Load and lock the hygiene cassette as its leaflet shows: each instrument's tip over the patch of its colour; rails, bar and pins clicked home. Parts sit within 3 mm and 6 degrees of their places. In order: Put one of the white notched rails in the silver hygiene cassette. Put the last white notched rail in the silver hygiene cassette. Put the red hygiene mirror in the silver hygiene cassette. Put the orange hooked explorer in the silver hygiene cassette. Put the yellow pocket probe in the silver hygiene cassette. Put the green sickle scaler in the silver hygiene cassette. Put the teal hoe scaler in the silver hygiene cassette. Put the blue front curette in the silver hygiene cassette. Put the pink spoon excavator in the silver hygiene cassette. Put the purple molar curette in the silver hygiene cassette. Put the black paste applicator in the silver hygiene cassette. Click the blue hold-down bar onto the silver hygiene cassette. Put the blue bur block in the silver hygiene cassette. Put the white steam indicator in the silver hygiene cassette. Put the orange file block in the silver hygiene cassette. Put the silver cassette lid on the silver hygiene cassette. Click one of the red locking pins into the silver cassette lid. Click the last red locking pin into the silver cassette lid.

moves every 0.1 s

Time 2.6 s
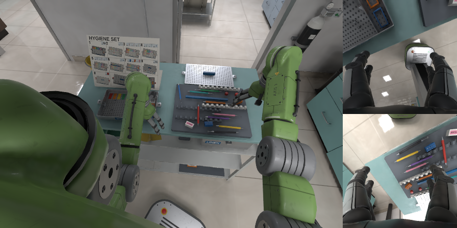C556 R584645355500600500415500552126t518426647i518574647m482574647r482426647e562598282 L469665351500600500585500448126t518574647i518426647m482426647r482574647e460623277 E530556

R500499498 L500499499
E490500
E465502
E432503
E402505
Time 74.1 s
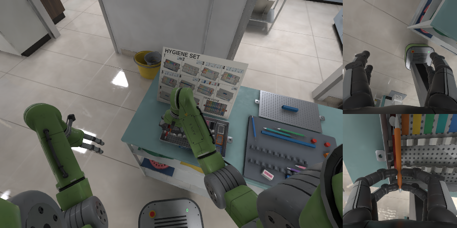C558 R497680344484599505594517469005t518489630i518510631m482510630r482490631e535632270 L405665314500600500600500508126t518574647i518426647m482426647r482574647e441625249 E494557

R501514499501499501500
R501512499
R500508499500500500500
R500505500
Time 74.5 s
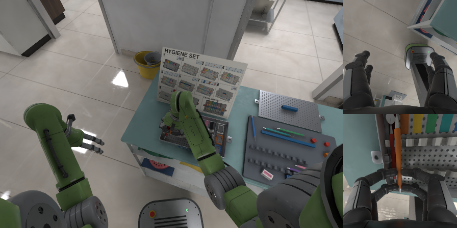C558 R497684344484599505594517470005t518489630i518510631m482510630r482490631e535633269 L405665314500600500600500508126t518574647i518426647m482426647r482574647e440625250 E494557

R500503499
hold
hold
hold
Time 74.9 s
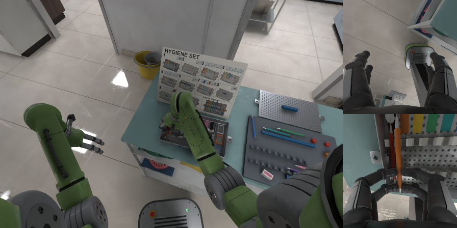C558 R497685344484599505594517470005t518489630i518510631m482510630r482490631e535633269 L405665314500600500600500508126t518574647i518426647m482426647r482574647e441625250 E494557

hold
R502504498
R503509497501501501500
R503514497
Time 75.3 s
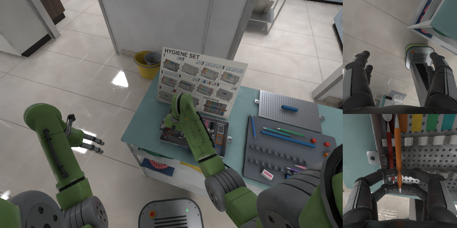C558 R497688343483598506593518469005t518489630i518510631m482510630r482490631e536634268 L405665314500600500600500508126t518574647i518426647m482426647r482574647e441625250 E494557

R503515498501501500500
R502513499
R501509499t500502499i500495497m500494497r500506497
Rt500501500i500498499m500498499r500502499
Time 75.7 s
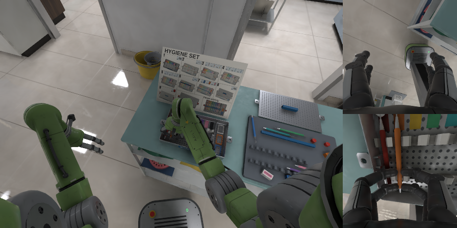C558 R498693343484598506593517469005t518489630i518510631m482510630r482490631e536636267 L405665314500600500600500508126t518574647i518426647m482426647r482574647e441625250 E494557

R500501499t500499500i500501500m500501500r500499500
Rt500498500i500502500
Rt500497500i500503500m500502500r500498500
Rt500497500i500504500m500504500r500496500
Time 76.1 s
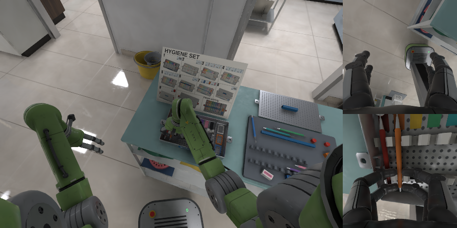C558 R498693343484598506593518469009t518487631i518512631m482511631r482488631e536636267 L405665314500600500600500508126t518574647i518426647m482426647r482574647e441625250 E494557

Rr500497500
hold
hold
hold
R501496499
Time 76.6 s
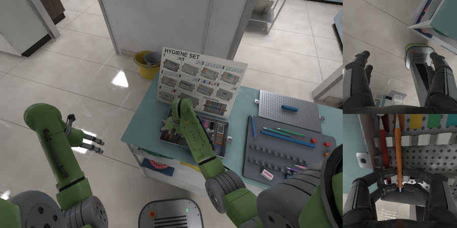C558 R498693343484598506593518469013t518485631i518514631m482514631r482486631e536636267 L405665314500600500600500508126t518574647i518426647m482426647r482574647e441625250 E494557

R501493499
R501487499
R501482499500501500500
R507473503500505500500
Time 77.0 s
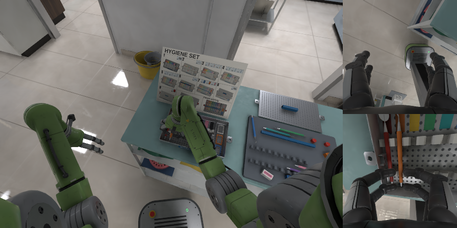C558 R498687343484598507593518467013t518485631i518514631m482514631r482486631e536635267 L405665314500600500600500508126t518574647i518426647m482426647r482574647e441625250 E494557

R515467507500511500500
R529473515499523500500
R542485521499533499500
R549493525499538499500
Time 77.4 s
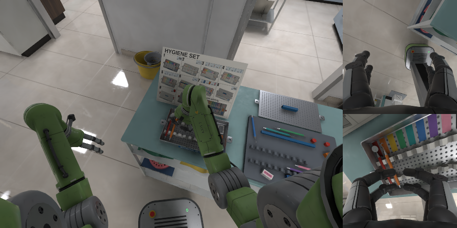C558 R512677350487598512575517436013t518485631i518514631m482514631r482486631e538633270 L405665314500600500600500508126t518574647i518426647m482426647r482574647e441625250 E494557

R551497525499540499500
R550500522499540499500
R550500517500541499500
R550500510500541499500
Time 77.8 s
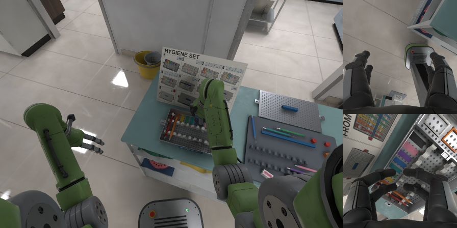C558 R533677358495599515527516405013t518485631i518514631m482514631r482486631e541633273 L405665314500600500600500508126t518574647i518426647m482426647r482574647e440625249 E494557

R550499504500540499500
R549500497499540499500
R549500492499540499500
R548500486499539500500
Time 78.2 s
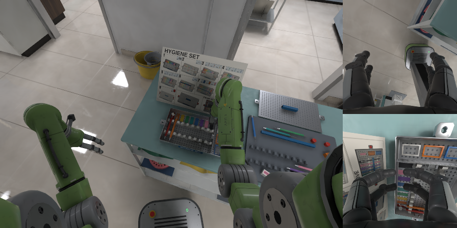C558 R554677357504599514469515406013t518485631i518514631m482514631r482486631e545634274 L405665314500600500600500508126t518574647i518426647m482426647r482574647e440625249 E494557

R548500480499540500500
R548500474499540500500
R548499471499540499500
R548500469499540500500
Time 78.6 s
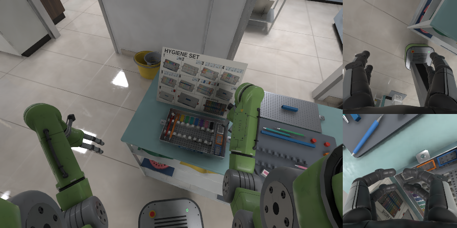C558 R574677346510599509422513438013t518485631i518514631m482514631r482486631e548635269 L405665314500600500600500508126t518574647i518426647m482426647r482574647e440625250 E494557

R548500469499539500500
R548501469499539500500
R548500469499540500500
R548500469499540500500
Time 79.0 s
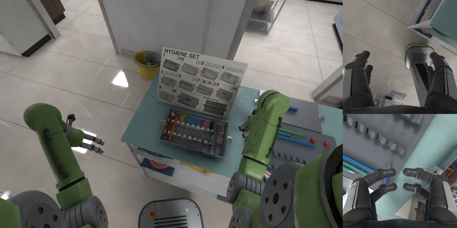C558 R592678334512599503402512484013t518485631i518514631m482514631r482486631e551636266 L405665314500600500600500508126t518574647i518426647m482426647r482574647e440625250 E494557

R548500468499540500500
R547500467499540501500
R546499467499539501500
R545500465500539500500
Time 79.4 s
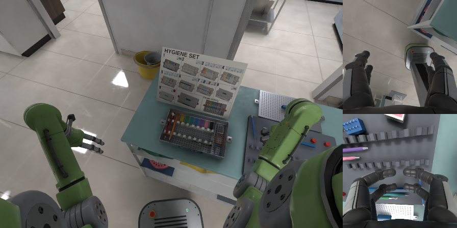C558 R611678320509599496409510540013t518485631i518514631m482514631r482486631e557636266 L405665314500600500600500508126t518574647i518426647m482426647r482574647e440625250 E494557

R544499464500540499500
R542499462500540500500
R540499461500540500500
R539500458500540500500
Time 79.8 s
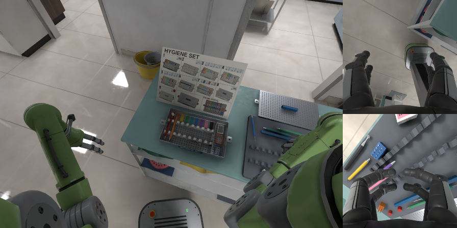C558 R631678302504600492453509588013t518485631i518514631m482514631r482486631e565635265 L405665314500600500600500508126t518574647i518426647m482426647r482574647e440625250 E494557

R537499457500539500500
R536499455500539500500
R535500456500539499500
R531502459500536499500
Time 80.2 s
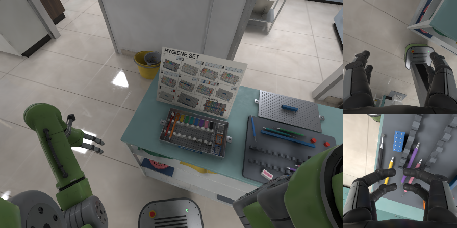C558 R645678284498600492509509599013t518485631i518514631m482514631r482486631e575634263 L405665314500600500600500508126t518574647i518426647m482426647r482574647e440625250 E494557

R527505464500531499500
R518510474500521499500
R511513484500513499500
R504511493
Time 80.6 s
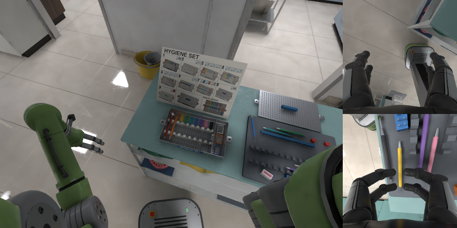C558 R652682274496600492535508593013t518485631i518514631m482514631r482486631e581634260 L405665315500600500600500508126t518574647i518426647m482426647r482574647e440625250 E494557

R500508498
R499504500
R499502500
R499500499
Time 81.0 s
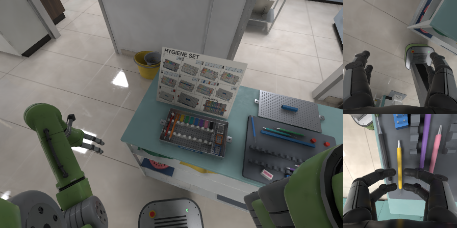C558 R653685274496600492536508593013t518485631i518514631m482514631r482486631e581635259 L405665314500600500600500508126t518574647i518426647m482426647r482574647e440625250 E494557

hold
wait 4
R498499499
hold
hold
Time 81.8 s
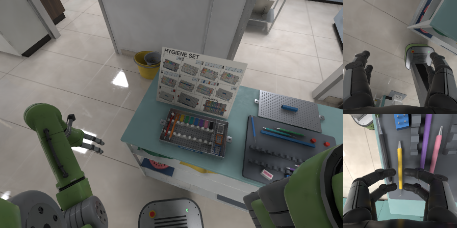C558 R652685274497600492536508593013t518485631i518514631m482514631r482486631e581635259 L405665314500600500600500508126t518574647i518426647m482426647r482574647e440625250 E494557

hold
R500503499
R500508498499500500500
R500512498
R500514499
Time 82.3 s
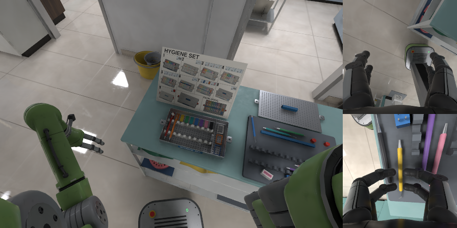C558 R652688274496600491536509593013t518485631i518514631m482514631r482486631e581636259 L405665314500600500600500508126t518574647i518426647m482426647r482574647e440625250 E494557

R499512499
R499508499
R499503499
hold
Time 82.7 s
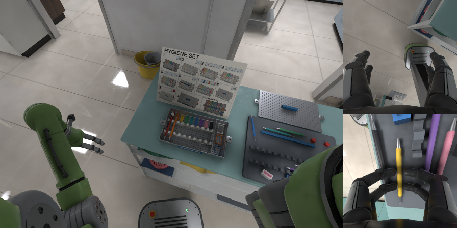C558 R652692274496600491536509593013t518485631i518514631m482514631r482486631e580636259 L405665314500600500600500508126t518574647i518426647m482426647r482574647e440625250 E494557

hold
Rt500504500i500497500m500497500r500503500
Rt500506500i500495500m500495500r500505500
Ri500495500m500495500r500505500
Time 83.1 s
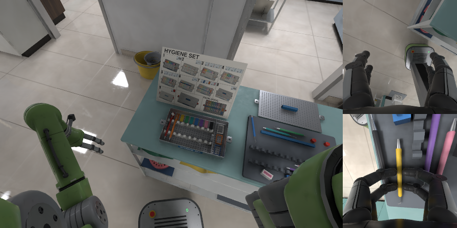C558 R652692274497600491536509593010t518487631i518513631m482513631r482487631e580636259 L405665314500600500600500508126t518574647i518426647m482426647r482574647e440625250 E494557

Rt500504500i500495500m500495500r500506500
Rt500499500i500499500m500499500r500501500
Rt500501498i500496497m500497497r500504497
Rt500503496i500493495m500493495r500507494
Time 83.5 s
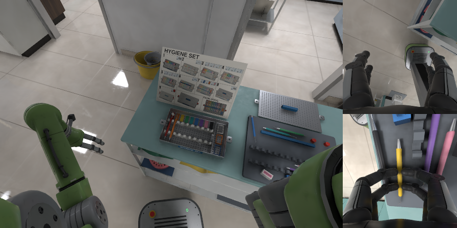C558 R652692274497600491536509593005t518490631i518510631m482510631r482490632e580636259 L405665314500600500600500508126t518574647i518426647m482426647r482574647e440625250 E494557

Rt500504497r500507495
Ri500493496r500508495
hold
hold
R499491499
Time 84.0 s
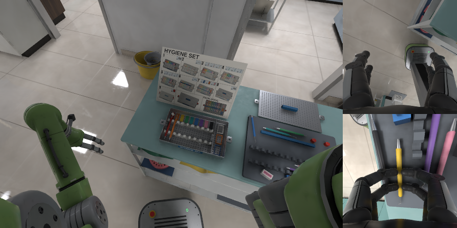C558 R652692274497600491536509593005t518490630i518510631m482510630r482490631e580636259 L405665314500600500600500508126t518574647i518426647m482426647r482574647e440625250 E494557

R499481500
R495470505501498500500
R488465512501496500500
R477471526501491500500
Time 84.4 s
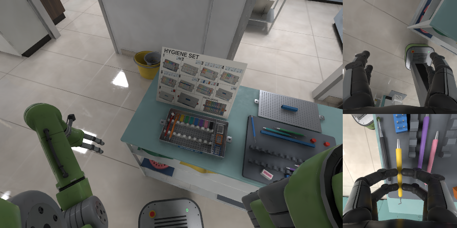C558 R650681276497600492533508594004t518490630i518510631m482510630r482490631e579635260 L405665314500600500600500508126t518574647i518426647m482426647r482574647e440625250 E494557

R466483540502487500500
R460493547502484500500
R458498549503483500500
R458500549503483501500
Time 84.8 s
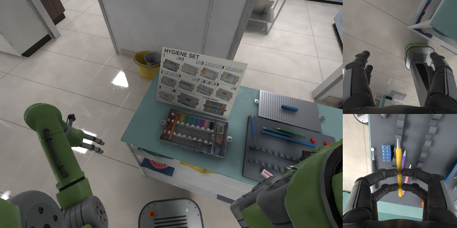C558 R636677295500600495512505599004t518490630i518510631m482510630r482490631e571636264 L405665314500600500600500508126t518574647i518426647m482426647r482574647e440625250 E494557

R458500549503484501500
R459500548503484501500
R459500548503483501500
R458500548504483501500
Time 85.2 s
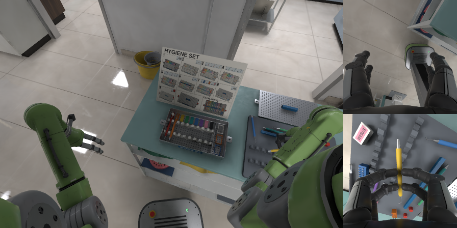C558 R619677316500600498489502599004t518490630i518510631m482510631r482490631e564637268 L405665314500600500600500508126t518574647i518426647m482426647r482574647e440625250 E494557

R457499547504483501500
R454499544504483502500
R450499539503482502500
R446500533503482502500
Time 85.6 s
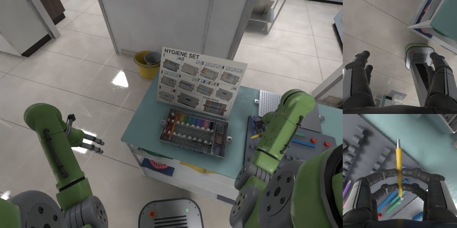C558 R603677333499600502467498595004t518490630i518510631m482510631r482490631e560638273 L405665314500600500600500508126t518574647i518426647m482426647r482574647e440625250 E494557

R443499528504482502500
R440499522504482502500
R438499515503482502500
R437500509502483503500
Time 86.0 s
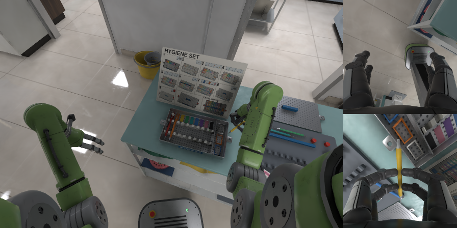C558 R576677346496600505442494581004t518490630i518510631m482510631r482490631e553639274 L405665314500600500600500508126t518574647i518426647m482426647r482574647e440625249 E494557

R436500505502483503500
R436500502503483503500
R436499501503483503500
R437499501502484503500
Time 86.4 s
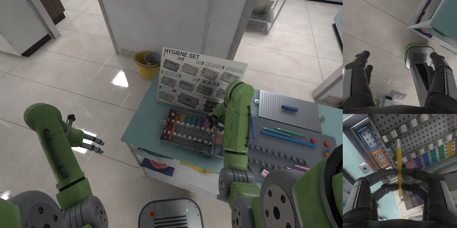C558 R553677348493599507426490566004t518490630i518510631m482510631r482490631e546641272 L405665314500600500600500508126t518574647i518426647m482426647r482574647e440625249 E494557

R436500501501484503500
R437500501501483503500
R437500501501483504500
R443502501501485504500
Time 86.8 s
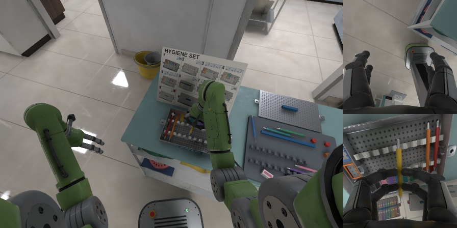C558 R523677350487599506411486544004t518490630i518510631m482510631r482490631e540641274 L405665314500600500600500508126t518574647i518426647m482426647r482574647e441625250 E494557

R451506501501487503500
R466512500501491503500
R481515500501495502500
R493513499
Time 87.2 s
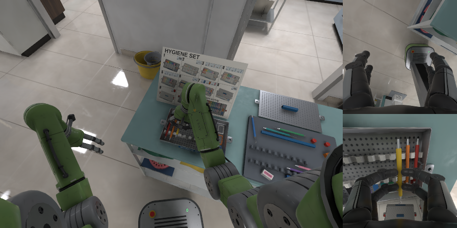C558 R508682350484599505406483531004t518490630i518510631m482510631r482490631e537641275 L405665314500600500600500508126t518574647i518426647m482426647r482574647e441625249 E494557

R499509499
R501505499
R501503499
R500501499
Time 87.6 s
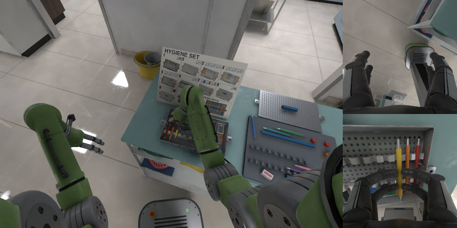C558 R507685350484599505406483531004t518490630i518510631m482510631r482490631e536642275 L405665314500600500600500508126t518574647i518426647m482426647r482574647e441625249 E494557

hold
hold
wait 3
R502500499
hold
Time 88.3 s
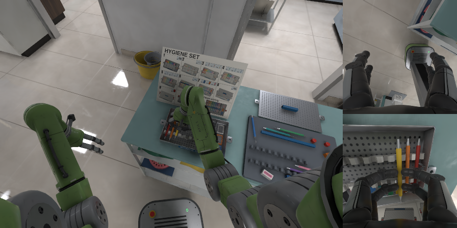C558 R507685350484599505406483531004t518490630i518510631m482510630r482490631e537642275 L405665314500600500600500508126t518574647i518426647m482426647r482574647e441625249 E494557

hold
R501499499t500504499m500492495r500508496
hold
R501500499
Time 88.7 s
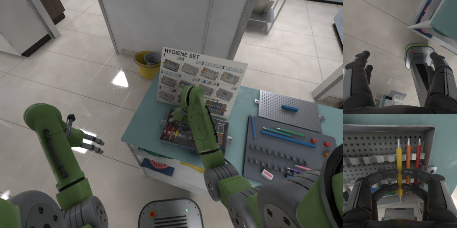C558 R507685350484599505406483531004t518490631i518510631m482510630r482490631e537642275 L405665314500600500600500508126t518574647i518426647m482426647r482574647e441625249 E494557

R500504499
R500509498
R500513498499500501500
R500514498
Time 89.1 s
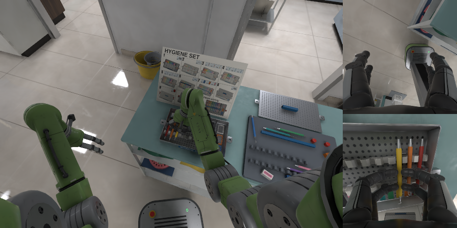C558 R507688350483598504407483531004t518490631i518510631m482510630r482490631e537642274 L405665314500600500600500508126t518574647i518426647m482426647r482574647e441625249 E494557

R500512499
R500509499t500503498i500495497m500494497r500506497
Rt500501499i500498499m500498499r500502499
Rt500499500i500501500m500501500r500499500
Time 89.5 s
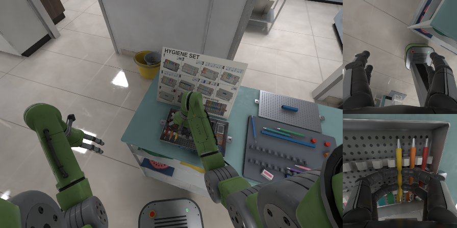C558 R507693350483598504407482531004t518490631i518510631m482510630r482489631e537643273 L405665314500600500600500508126t518574647i518426647m482426647r482574647e441625249 E494557

Rt500498500i500502500m500502500
Rt500497500i500503500m500503500r500497500
Rt500497500i500504500m500503500r500496500
hold
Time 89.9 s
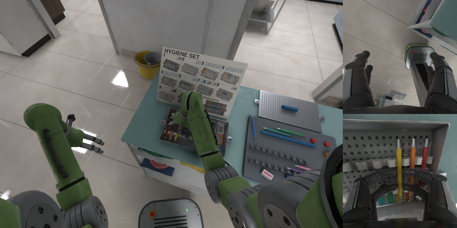C558 R507692350483598504407482531011t518486631i518513631m482513630r482486631e537643273 L405665314500600500600500508126t518574647i518426647m482426647r482574647e441625249 E494557

hold
Rr500500499
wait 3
R501497499
R501493499
R500487500
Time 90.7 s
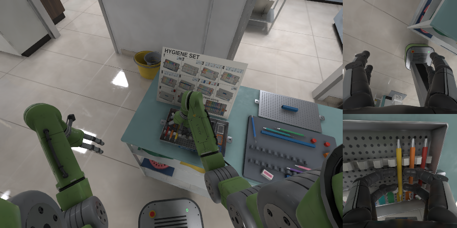C558 R507691350483598504407482531013t518486631i518514631m482514630r482486630e537643273 L405665314500600500600500508126t518574647i518426647m482426647r482574647e441625249 E494557

R501481500
R508472499501502499500
R518468498501505498500
R536475497500511497500
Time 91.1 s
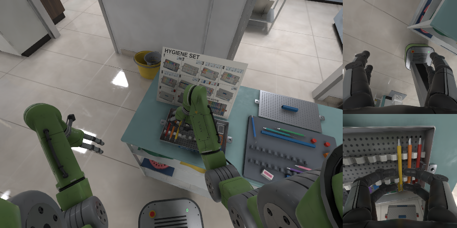C558 R509682350484598506407483533013t518486631i518514631m482514630r482486630e538641274 L405665314500600500600500508126t518574647i518426647m482426647r482574647e441625249 E494557

R552486496500516496500
R561494496501518496500
R562498496501519495500
R563500497500520494500
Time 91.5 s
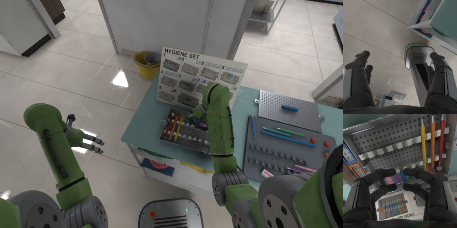C558 R534677348491599510418487555013t518486631i518514631m482514630r482486630e542642270 L405665314500600500600500508126t518574647i518426647m482426647r482574647e440625250 E494557

R563501496499520494500
R563500496499520494500
R563500496499520494500
R563500497499519494500
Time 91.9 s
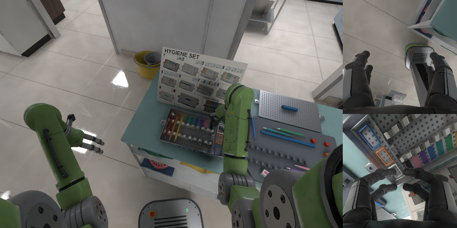C558 R560677346501599510436493577013t518486631i518514631m482514630r482486630e547642269 L405665314500600500600500508126t518574647i518426647m482426647r482574647e440625250 E494557

R563500497499519495500
R564500496498520495500
R563500496498520494500
R563500497498520494500
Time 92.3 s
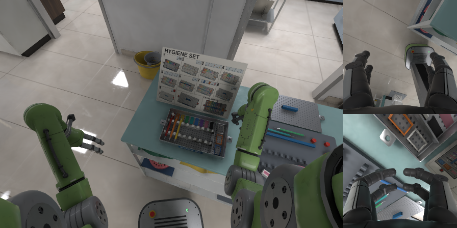C558 R583677345508599507456497590013t518486631i518514631m482514630r482486630e553640273 L405665314500600500600500508126t518574647i518426647m482426647r482574647e440625250 E494557

R563500497498520495500
R564500496497520495500
R563500496497520495500
R563499497497520495500
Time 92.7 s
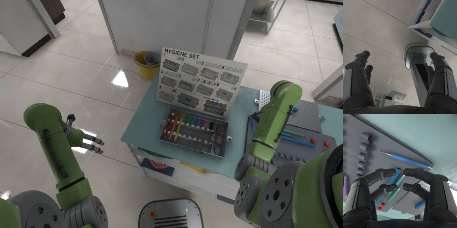C558 R612678343516599498487504599013t518486631i518514631m482514630r482486630e563637281 L405665314500600500600500508126t518574647i518426647m482426647r482574647e440625249 E494557

R564499497497520495500
R564499497497520496500
R562499497496520496500
R556500497497518496500
